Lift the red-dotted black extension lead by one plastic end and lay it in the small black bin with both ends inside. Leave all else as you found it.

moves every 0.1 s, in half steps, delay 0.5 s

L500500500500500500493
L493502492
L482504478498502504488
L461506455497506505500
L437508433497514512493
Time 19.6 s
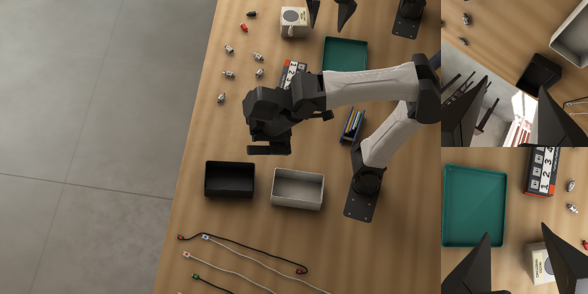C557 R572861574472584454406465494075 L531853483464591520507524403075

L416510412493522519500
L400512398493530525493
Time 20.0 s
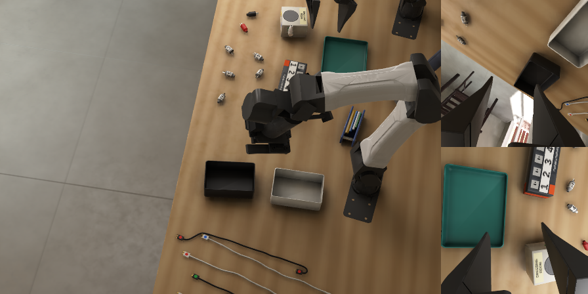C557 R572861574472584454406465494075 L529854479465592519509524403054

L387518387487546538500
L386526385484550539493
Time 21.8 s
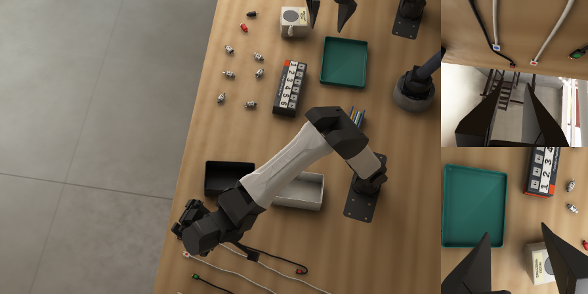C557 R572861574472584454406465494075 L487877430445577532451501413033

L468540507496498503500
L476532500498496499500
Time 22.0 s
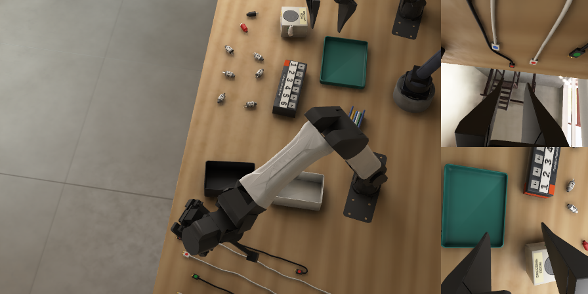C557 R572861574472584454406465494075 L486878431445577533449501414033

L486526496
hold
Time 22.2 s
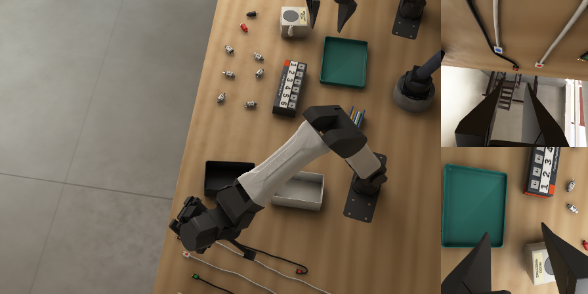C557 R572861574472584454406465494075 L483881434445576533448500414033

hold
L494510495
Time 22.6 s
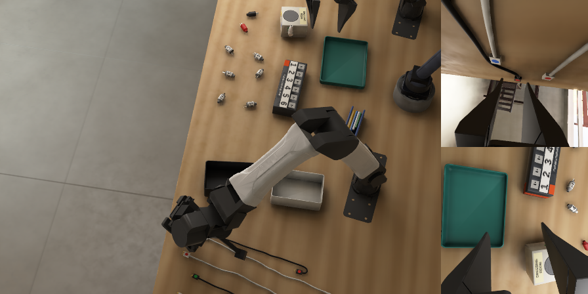C557 R572861574472584454406465494075 L480886436445577533448500415033

hold
hold
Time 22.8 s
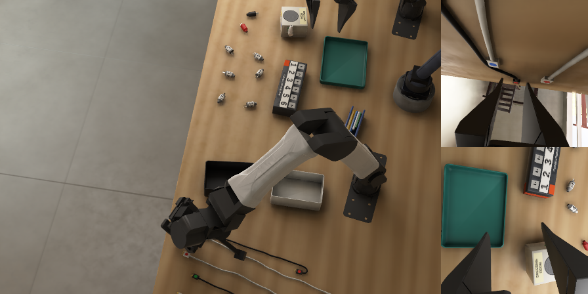C557 R572861574472584454406465494075 L480887436445577533448500414033

hold
hold
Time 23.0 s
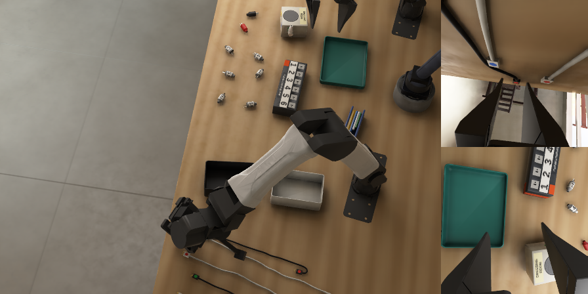C557 R572861574472584454406465494075 L480887436445576533449500414026

L507502503504498497500
L510492502
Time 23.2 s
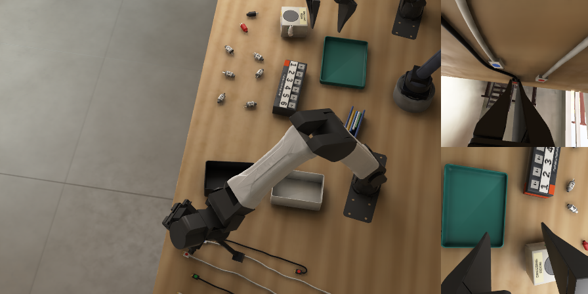C557 R572861574472584454406465494075 L479887435444576532449498414009

L517474501504498500500
L526456501506498501500
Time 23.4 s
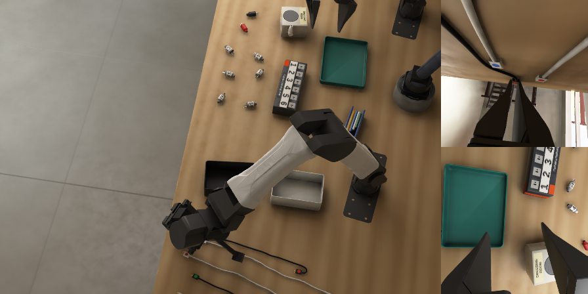C557 R572861574472584454406465494075 L479887435444576532449498414009

L534434503507498503500
L541418502508498506500
L551404504510496507500
L559392506510496507500
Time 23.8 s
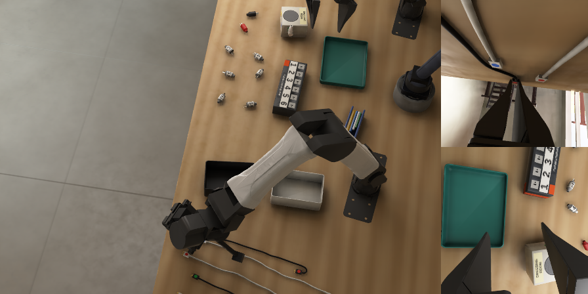C557 R572861574472584454406465494075 L479887435443576532449498414009

L568376506512496508500
L577364505513494506500
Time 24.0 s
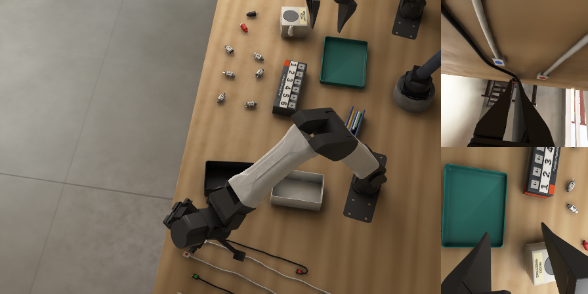C557 R572861574472584454406465494075 L480883434442576531450498413009

L586356505513492506500
L594354507514488504500
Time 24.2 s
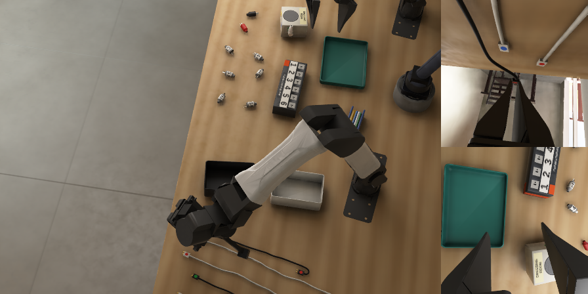C557 R572861574472584454406465494075 L482877433440574531451497413009

L600356509513484501500
L601358510513480501500
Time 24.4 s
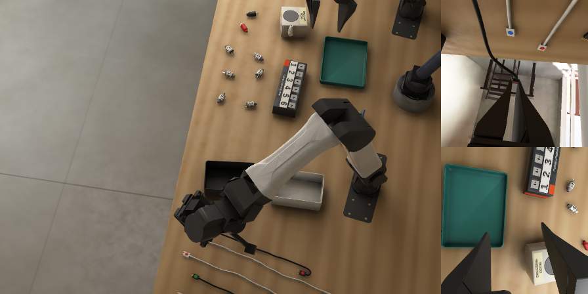C557 R572861574472584454406465494075 L486868433437572530453496412009

L600358514513476501500
L597362519513470501500
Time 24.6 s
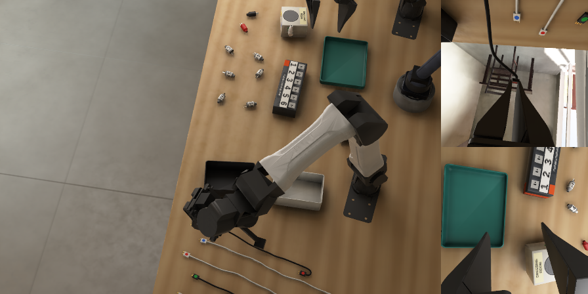C557 R572861574472584454406465494075 L490857431434569529456496410009

L587368527513468500500
L575376538513468500500
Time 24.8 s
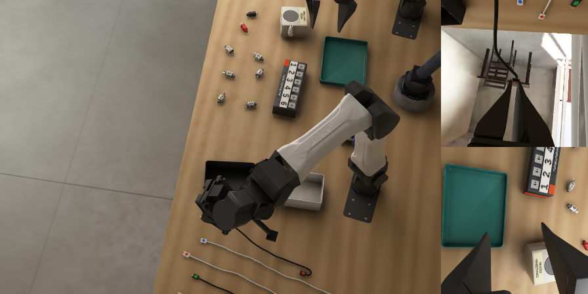C557 R572861574472584454406465494075 L496846430430566527459495409009

L555390548513470500500
L540406556514474498500
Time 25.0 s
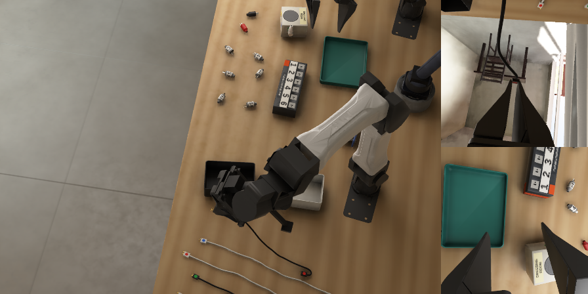C557 R572861574472584454406465494075 L502834429427564523464493407009

L519422568512480497500
L499432577
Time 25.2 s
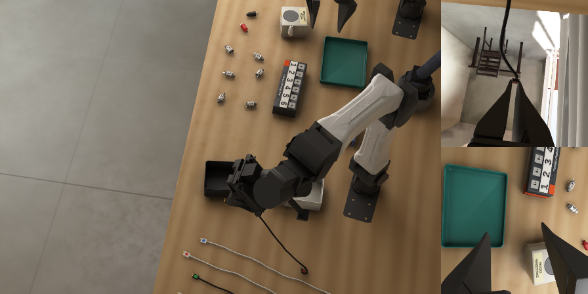C557 R572861574472584454406465494075 L508822429424562518471492405009

L478448589511492496500
L461460597509496495500
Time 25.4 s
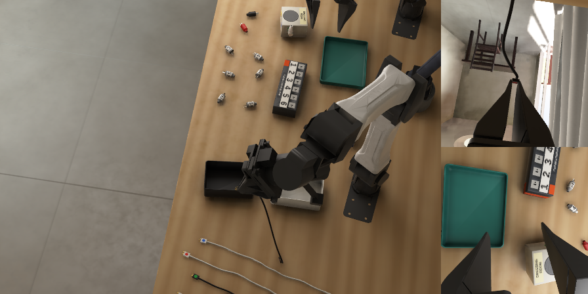C557 R572861574472584454406465494075 L513812431421559513477492403009

L447478599509500495500
L437486596507504494500
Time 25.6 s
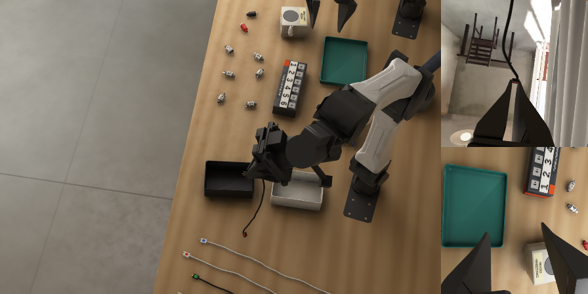C557 R572861574472584454406465494075 L515804435419558511482493402009

L433496586507504494500
L432500574504504495500
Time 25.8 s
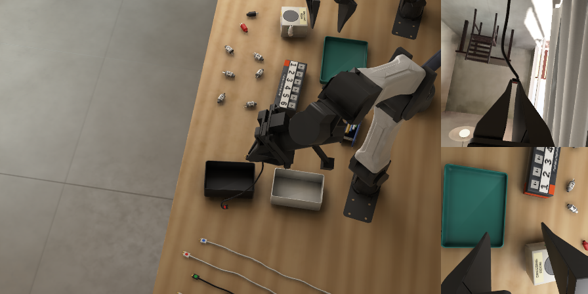C557 R572861574472584454406465494075 L514797441418557511483493402009

L439504564504504497500
L447502552
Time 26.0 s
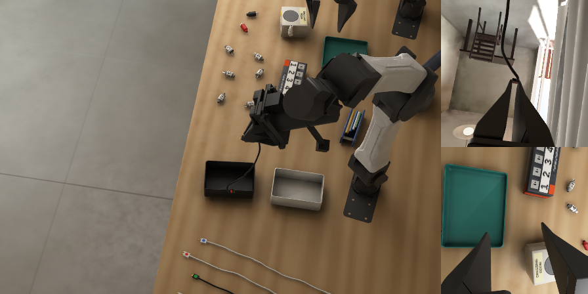C557 R572861574472584454406465494075 L510794449419557514480495402009

L455500539502500501500
L465498528
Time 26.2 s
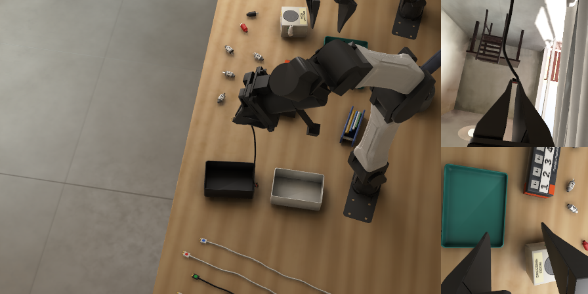C557 R572861574472584454406465494075 L506793458420557518476497403009

L475496515
hold
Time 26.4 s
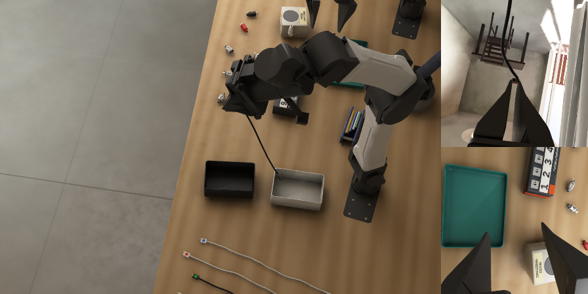C557 R572861574472584454406465494075 L501794464422559521473498404009

hold
hold
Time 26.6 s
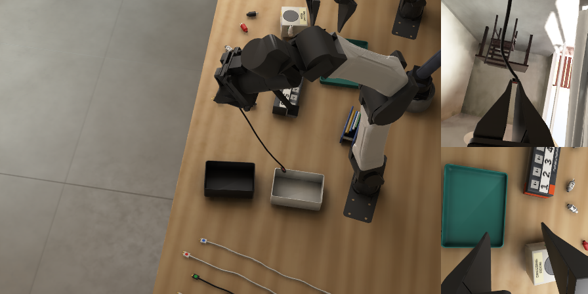C557 R572861574472584454406465494075 L497794469423559523471499404009

hold
hold
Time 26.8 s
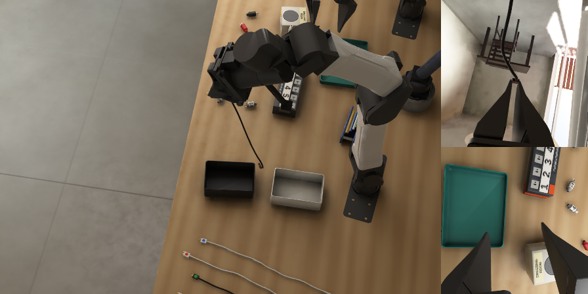C557 R572861574472584454406465494075 L495794471423559524470499405009

hold
hold
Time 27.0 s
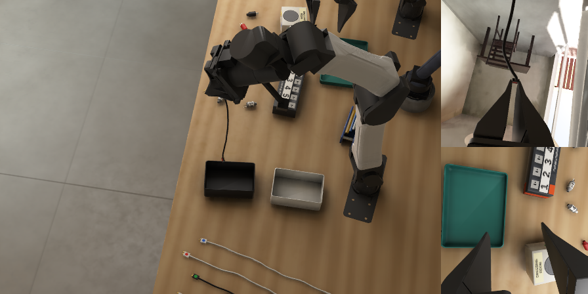C557 R572861574472584454406465494075 L494794472423559523470499404009

hold
hold
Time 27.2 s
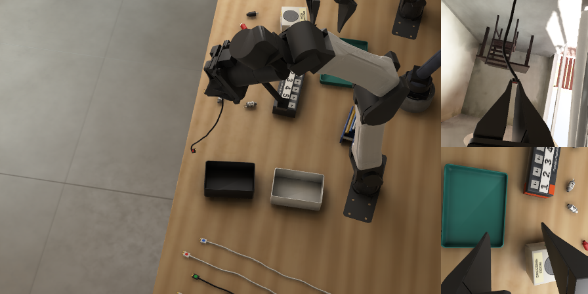C557 R572861574472584454406465494075 L494794472423559523471499404009

hold
hold
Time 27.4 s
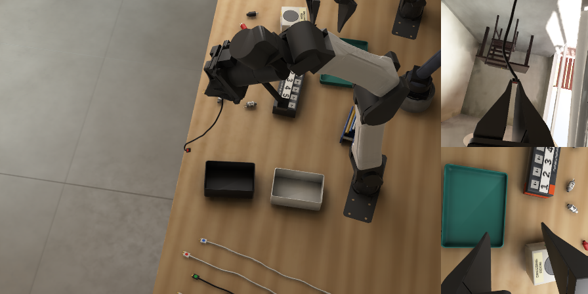C557 R572861574472584454406465494075 L494794472423559523471499404009

hold
hold
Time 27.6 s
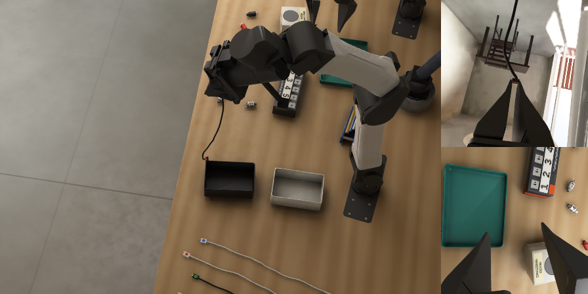C557 R572861574472584454406465494075 L494794472423559523471499404009

hold
hold
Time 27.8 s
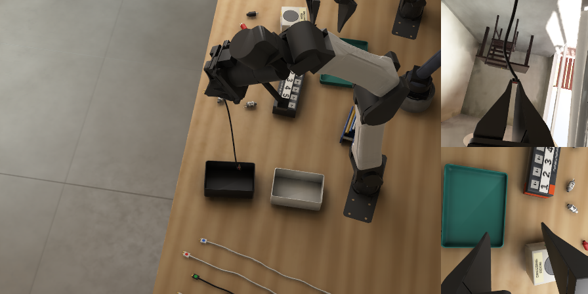C557 R572861574472584454406465494075 L494794472423559523471499404009

hold
hold
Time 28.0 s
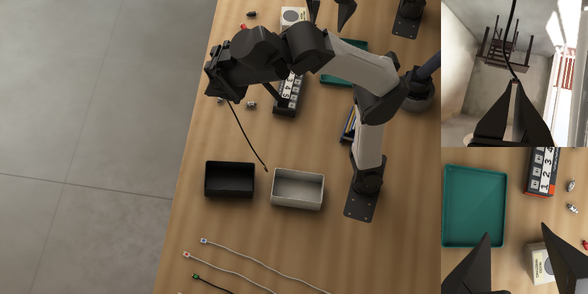C557 R572861574472584454406465494075 L494794472423559523471499404009

hold
hold
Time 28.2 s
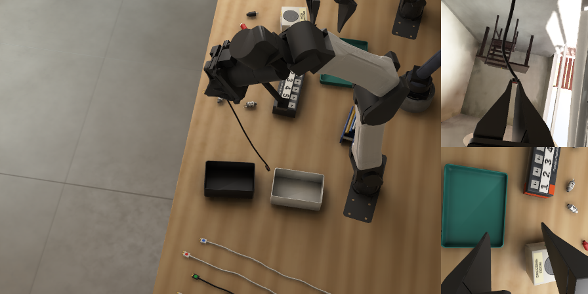C557 R572861574472584454406465494075 L494794472423559523471499404009

hold
hold
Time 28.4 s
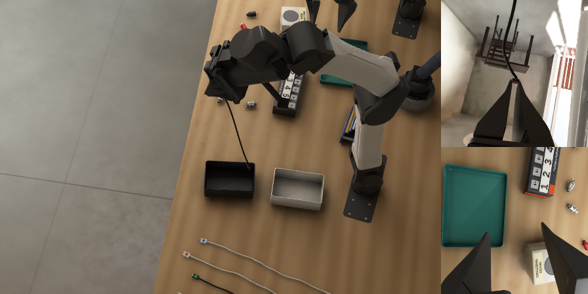C557 R572861574472584454406465494075 L494794472423559523471499404009

hold
hold
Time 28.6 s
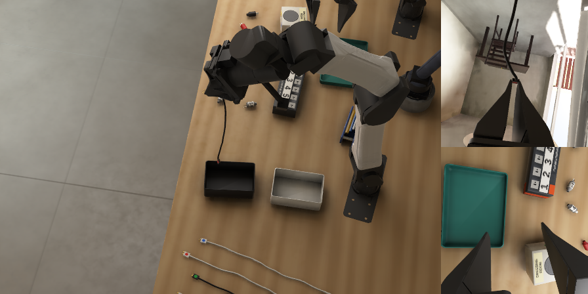C557 R572861574472584454406465494075 L494794472423559523471499404009

hold
hold
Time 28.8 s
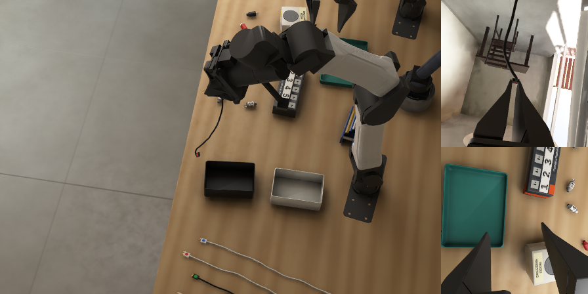C557 R572861574472584454406465494075 L494794472423559523471499404009

hold
hold
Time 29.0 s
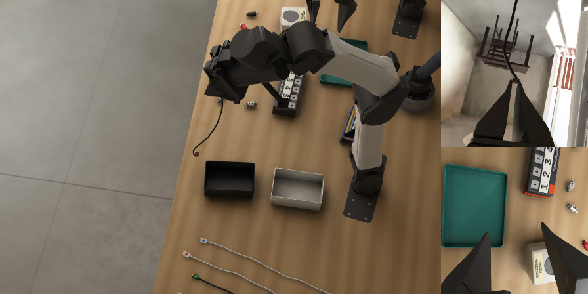C557 R572861574472584454406465494075 L494794472423559523471499404009

hold
hold
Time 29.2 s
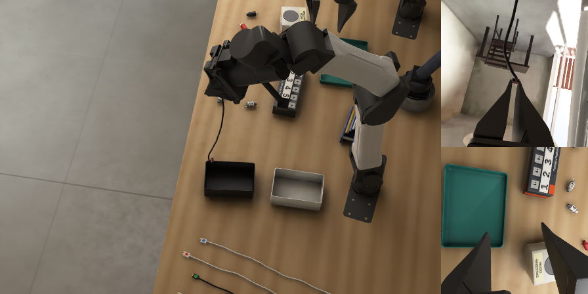C557 R572861574472584454406465494075 L494794472423559523471499404009

hold
hold
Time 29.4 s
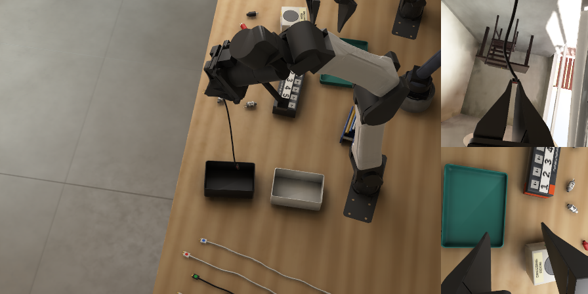C557 R572861574472584454406465494075 L494794472423559523471499404009

hold
hold
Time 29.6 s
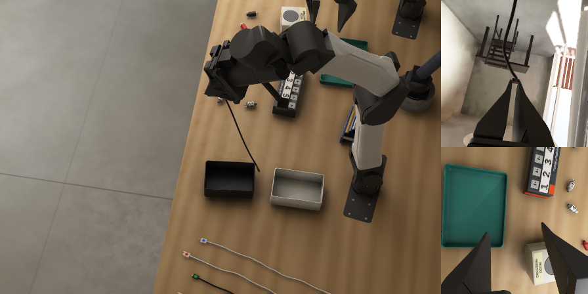C557 R572861574472584454406465494075 L494794472423559523471499404009

hold
hold
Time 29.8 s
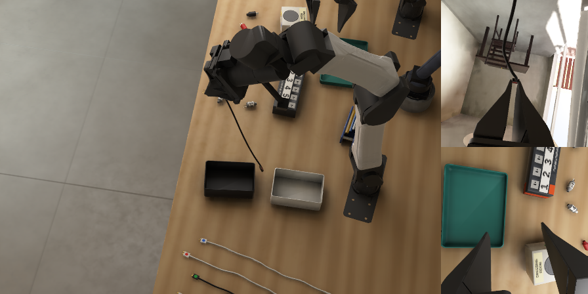C557 R572861574472584454406465494075 L494794472423559523471499404009

hold
hold
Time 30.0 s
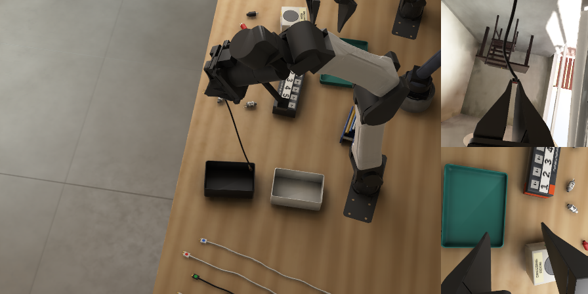C557 R572861574472584454406465494075 L494794472423559523471499404009

hold
hold
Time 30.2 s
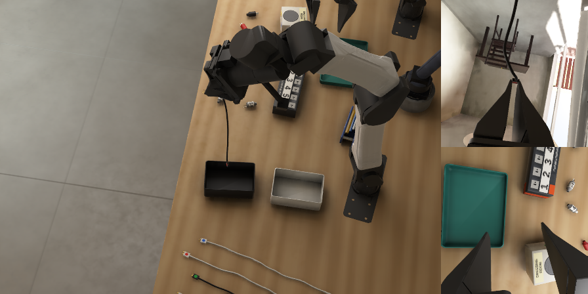C557 R572861574472584454406465494075 L494794472423559523471499404009

hold
hold
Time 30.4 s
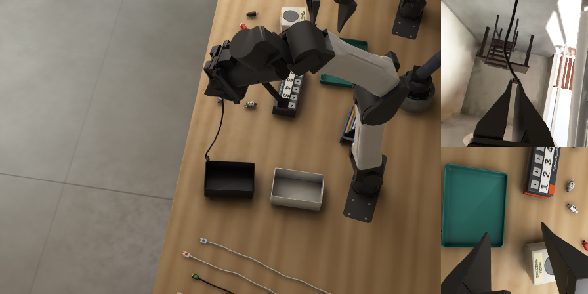C557 R572861574472584454406465494075 L494794472423559523471499404009

hold
hold
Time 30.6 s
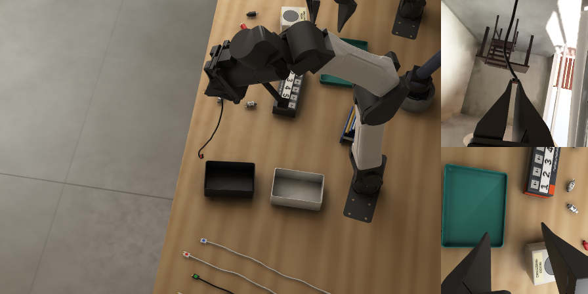C557 R572861574472584454406465494075 L494794472423559523471499404009

hold
hold
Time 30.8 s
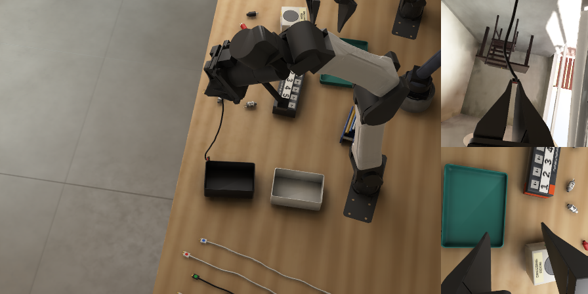C557 R572861574472584454406465494075 L494794472423559523471499404009

hold
hold
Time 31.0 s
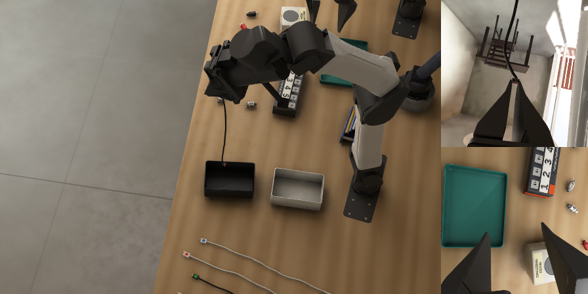C557 R572861574472584454406465494075 L494794472423559523471499404009

hold
hold
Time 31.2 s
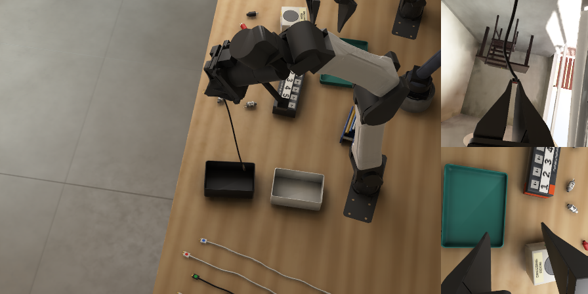C557 R572861574472584454406465494075 L494794472423559523471499404009

hold
hold
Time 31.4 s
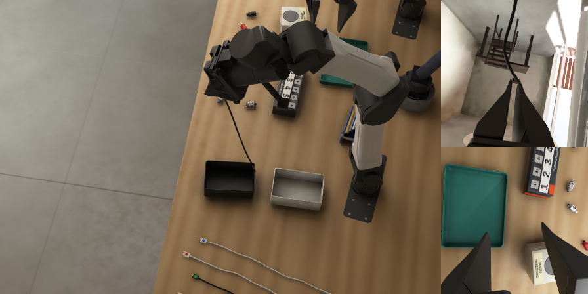C557 R572861574472584454406465494075 L494794472423559523471499404009

hold
hold
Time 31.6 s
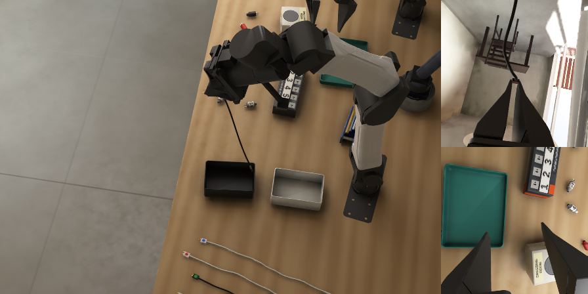C557 R572861574472584454406465494075 L494794472423559523471499404009

hold
hold
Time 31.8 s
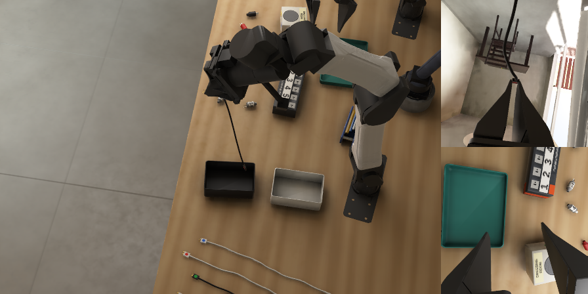C557 R572861574472584454406465494075 L494794472423559523471499404009

hold
hold
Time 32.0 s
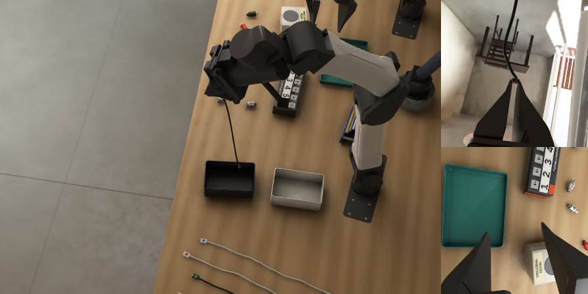C557 R572861574472584454406465494075 L494794472423559523471499404009

hold
hold
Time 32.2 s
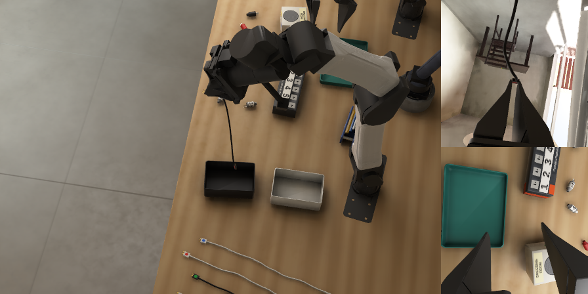C557 R572861574472584454406465494075 L494794472423559523471499404009

hold
hold
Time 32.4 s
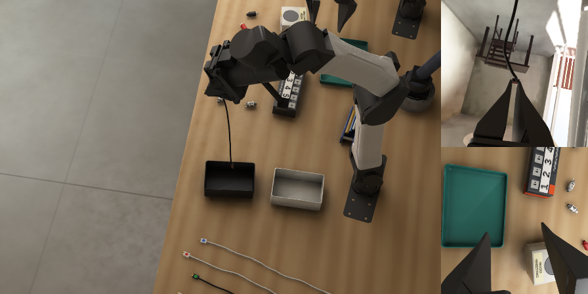C557 R572861574472584454406465494075 L494794472423559523471499404009

hold
hold
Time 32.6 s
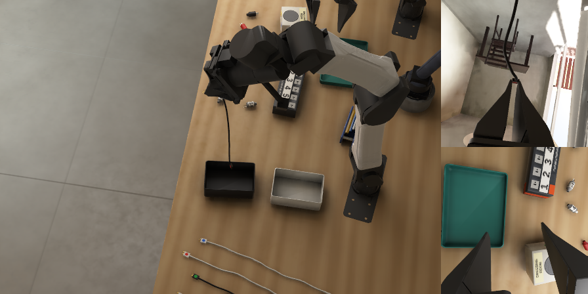C557 R572861574472584454406465494075 L494794472423559523471499404009

hold
hold
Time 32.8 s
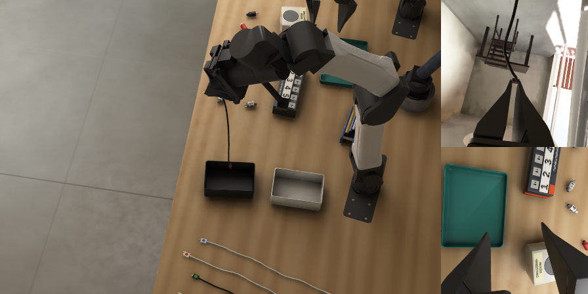C557 R572861574472584454406465494075 L494794472423559523471499404009

hold
hold
